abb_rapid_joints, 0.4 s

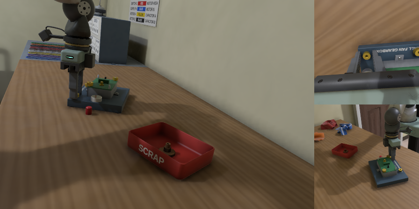R joints -49 45 -27 91 24 50 37, 529 295 38, 0 0 -100, 41 91 0, 27. Torso joints 452. Camera 449 -385 256, 42 85 -32, 91 -40 14
MoveAbsJ [-49.3,44.9,-26.5,91.0,24.4,49.8,37.5], vmax, fine, tool0;
g_MoveTo 26.7;
Set_torso [451.9];

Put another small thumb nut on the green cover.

MoveAbsJ [-49.3,44.9,-26.6,91.0,24.3,49.9,37.5], vmax, fine, tool0;
g_MoveTo 0.0;
